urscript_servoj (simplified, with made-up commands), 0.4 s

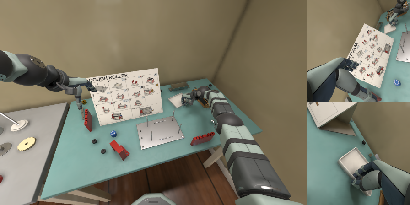R joints 86 12 -6 16 -36 -33 -11, 710 -240 877, 0 0 -100, 86 51 0, 3, tips 13 32 105, 20 47 106, 5 47 106, -9 34 56. L joints 160 53 50 114 65 -16 -40, 469 257 1172, 0 0 -100, -98 18 0, 81, tips 13 10 103, 18 -89 104, 3 -89 105, -11 -90 102. Torso joints 746. Base. Camera 136 -1 1481, 70 -1 -72, -2 -100 0
right: servoj([1.4987, 0.2123, -0.0970, 0.2819, -0.6250, -0.5797, -0.1917])
right: rq_move(246)
right: set_thumb([0.013, 0.032, 0.105])
right: set_index([0.020, 0.047, 0.106])
right: set_middle([0.005, 0.047, 0.106])
right: set_ring([-0.009, 0.034, 0.056])
left: servoj([2.7937, 0.9168, 0.8688, 1.9932, 1.1361, -0.2787, -0.7035])
left: rq_move(0)
left: set_thumb([0.013, 0.010, 0.103])
left: set_index([0.018, -0.089, 0.104])
left: set_middle([0.003, -0.089, 0.105])
left: set_ring([-0.011, -0.090, 0.102])
set_torso([0.746])
set_base([0.000, 0.000, 0.0000])

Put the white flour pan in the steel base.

right: servoj([1.5067, 0.2112, -0.1080, 0.2868, -0.6331, -0.5769, -0.1811])
right: rq_move(255)
right: set_thumb([0.016, 0.062, 0.088])
right: set_index([0.017, 0.031, 0.099])
right: set_middle([0.004, 0.033, 0.097])
right: set_ring([-0.009, 0.034, 0.053])
set_base([0.000, 0.000, 0.0001])
